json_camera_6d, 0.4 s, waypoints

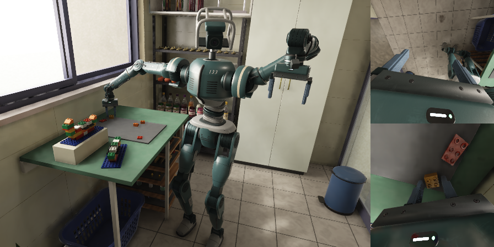R -565 -66 1831, -4 93 38, -97 6 -24, 44. L 376 -96 892, -4 93 37, -83 -24 51, 110. Base. Camera 679, 4 -93 -37
{"right": {"position": [-0.565, -0.066, 1.831], "rotation": [0.240, 0.374, -0.896, -0.970, 0.058, -0.235], "gripper": 0.044}, "left": {"position": [0.376, -0.096, 0.892], "rotation": [-0.558, 0.290, -0.778, -0.829, -0.237, 0.506], "gripper": 0.110}, "base": [0.000, 0.000, 0.000]}

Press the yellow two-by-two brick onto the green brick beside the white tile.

{"right": {"position": [-0.565, -0.058, 1.834], "rotation": [0.240, 0.375, -0.895, -0.970, 0.058, -0.236], "gripper": 0.044}, "left": {"position": [0.376, -0.096, 0.892], "rotation": [-0.558, 0.290, -0.778, -0.829, -0.237, 0.506], "gripper": 0.110}, "base": [0.000, 0.000, 0.000]}
